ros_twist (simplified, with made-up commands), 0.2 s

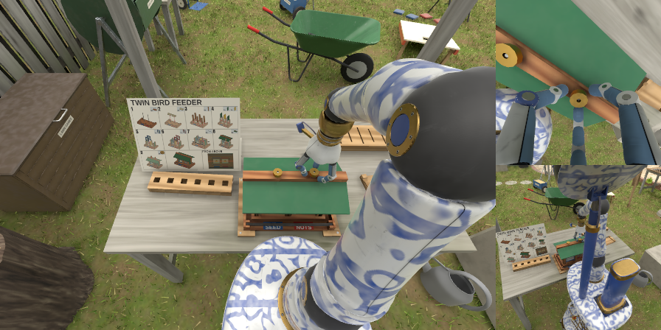R 395 -48 1033, 0 0 -100, 11 -99 0, 38, tips 0 -27 146, 23 14 146, -23 14 147. Base. Head 0 54. Camera 13 151 1594, 59 0 -81, 0 -100 0

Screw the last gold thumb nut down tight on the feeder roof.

twist: {linear: {x: 0.000, y: 0.000, z: 0.000}, angular: {x: 0.00, y: 0.00, z: 2.09}}
gripper: {position: 0.038}
thumb: {thumb_x: 0.000, thumb_y: 0.000, thumb_z: 0.000}
index: {index_x: 0.000, index_y: 0.000, index_z: 0.000}
middle: {middle_x: 0.000, middle_y: 0.000, middle_z: 0.000}
cmd_vel: {linear: {x: 0.000, y: 0.000}, angular: {z: 0.00}}
head: {pan: 0.00, tilt: 0.00}
